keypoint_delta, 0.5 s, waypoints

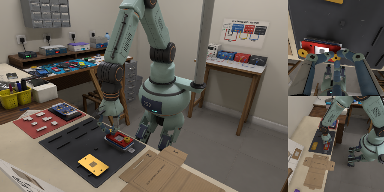R -107 467 674, 0 100 0, -55 0 83, 12, tips 0 -14 145, 13 3 144, -11 10 145. Base. Camera 514, 2 41 91, 100 -6 0

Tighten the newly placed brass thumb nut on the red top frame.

R501498501505501492495501509t500494500i505503500m495503500 B500500500
